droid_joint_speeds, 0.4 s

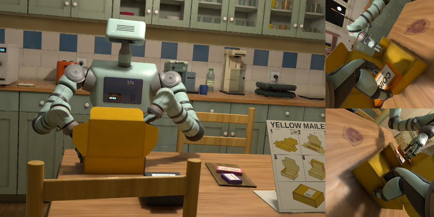R joints 50 29 -14 88 103 -108 -30, 564 -134 35, 19 2 -98, -9 100 0, 4, tips 13 32 104, 18 48 105, 4 48 104. L joints 53 28 -18 109 85 -106 1, 550 82 112, 32 7 -95, -23 97 -1, 52, tips 13 -8 105, 18 -73 106, 3 -73 105. Torso joints 157. Base. Camera 2028 -8 460, -98 11 -14, 10 99 8

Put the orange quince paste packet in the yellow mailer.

[0.00, 0.00, 0.00, 0.00, 0.00, 0.00, 0.00, 1.00, 0.000, 0.000, 0.000, 0.000, 0.003, 0.003, 0.000, -0.002, 0.000, 0.27, -0.33, -0.16, -0.55, 0.06, 0.11, -0.65, 0.53, 0.000, 0.000, 0.000, 0.000, 0.000, 0.000, 0.000, 0.000, 0.000, 0.000, 0.000, 0.000, 0.000]
